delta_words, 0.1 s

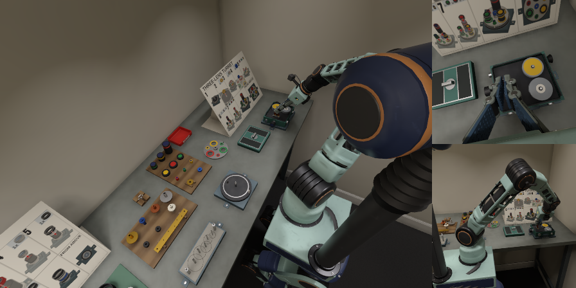R 256 712 861, -48 82 31, 54 0 84, 3. Base. Camera 809, -7 74 67, 100 10 0

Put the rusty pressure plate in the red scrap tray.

R left 13 up 22 near 7 tipaway 1 cw 2 tipright 2 close 3 B500500500
